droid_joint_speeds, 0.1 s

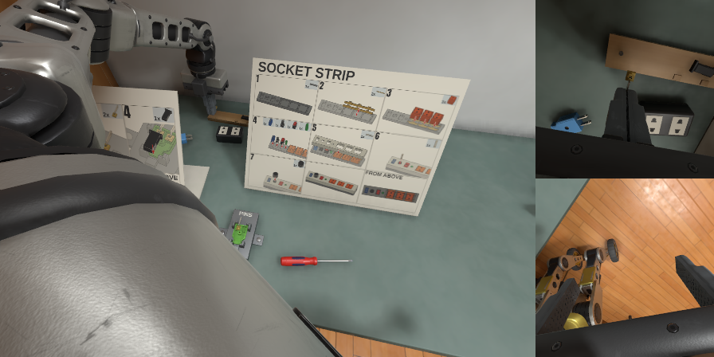R joints 27 105 -4 129 -64 99 -143, 270 -353 1141, 0 0 -100, 0 -100 0, 110. L joints 78 71 -108 53 -75 65 10, 400 608 860, 0 0 -100, 51 -86 -1, 0. Torso joints 464. Base. Head 46 53. Camera 92 53 1329, 42 43 -80, 72 -70 0

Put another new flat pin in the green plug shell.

[0.09, 0.00, -0.09, 0.01, 0.00, 0.01, -0.01, 0.00, 0.34, 0.39, 0.02, 0.76, -0.41, 0.16, -0.42, 1.00, 0.001, 0.000, 0.000, 0.00, 0.00, 0.00]
